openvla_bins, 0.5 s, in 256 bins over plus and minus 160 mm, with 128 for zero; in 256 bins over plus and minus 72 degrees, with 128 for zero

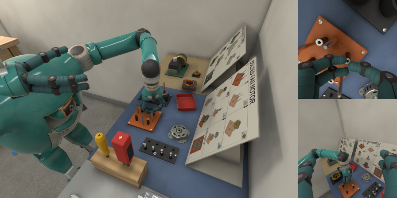R -185 -80 374, 82 -35 46, 56 63 -53, 126, tips 0 -75 146, 12 74 147, -12 74 147. L 21 60 760, 6 75 66, 99 -14 8, 0, tips 0 10 129, 12 -9 131, -12 -4 129. Base. Camera 1387, -6 -75 -66

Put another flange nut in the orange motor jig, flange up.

128 128 128 128 128 128 255 128 128 128 128 128 128 128 128 128 128 128 128 128 128 128 32 128 136 128 128 119 129 128 120 128 128 128 128
